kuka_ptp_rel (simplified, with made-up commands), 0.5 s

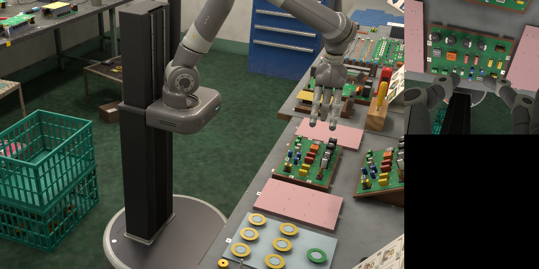R joints -35 20 -42 95 -10 83 47, 588 9 221, 0 0 -100, 15 -99 0, 37, tips 0 -31 175, 30 118 163, 0 29 178, -30 123 158. Torso joints 655. Base. Camera 777 -1396 881, -36 79 -49, 90 43 3

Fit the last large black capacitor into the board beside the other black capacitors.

PTP_REL {A1 -2.90, A2 -0.72, A3 -2.59, A4 1.32, A5 0.47, A6 -0.26, A7 6.84}
GRIP(36.4)
SET_index({index_x 0.0, index_y 2.9, index_z -2.7})
